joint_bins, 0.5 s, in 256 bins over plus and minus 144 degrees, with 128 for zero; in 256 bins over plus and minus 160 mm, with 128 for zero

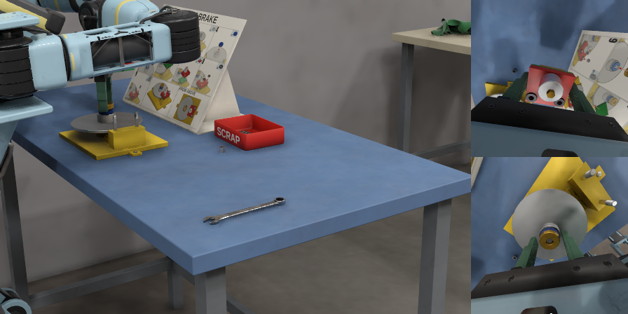R joints 122 6 -87 108 -86 92 -43, 368 51 88, 0 0 -100, -57 -82 0, 48. L joints 125 52 -84 108 97 -99 -33, 487 263 134, 0 0 -100, 100 1 0, 76. Torso joints 382. Base. Camera -326 -1636 533, 50 81 -31, 84 -54 -2

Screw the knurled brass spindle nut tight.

128 128 128 128 128 128 128 22 128 128 128 128 128 128 128 153 128 128 128 128
